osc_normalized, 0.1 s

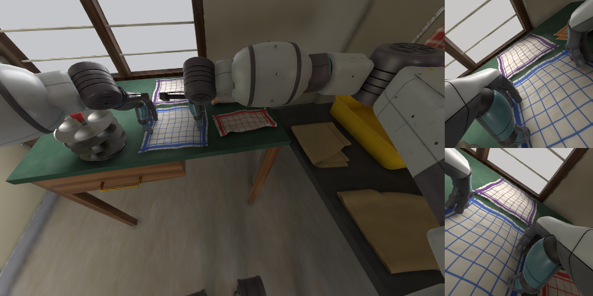R 732 -16 823, 0 2 -100, 100 -7 0, 56, tips 21 20 153, 30 96 154, 6 96 155. L 749 177 823, 0 -2 -100, -100 8 0, 56, tips 21 -20 153, 30 -96 154, 6 -96 154. Base. Head -12 52. Camera 249 -15 1232, 61 -12 -78, -20 -98 0

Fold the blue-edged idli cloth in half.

[0.000, 0.000, -0.010, 0.000, 0.000, 0.000, 0.06, 0.000, 0.000, 0.000, 0.000, 0.000, 0.000, 0.000, 0.000, 0.000, 0.000, 0.000, -0.012, 0.000, 0.000, 0.000, 0.06, 0.000, 0.000, 0.000, 0.000, 0.000, 0.000, 0.000, 0.000, 0.000, 0.000, 0.000, 0.000, 0.000, 0.000]
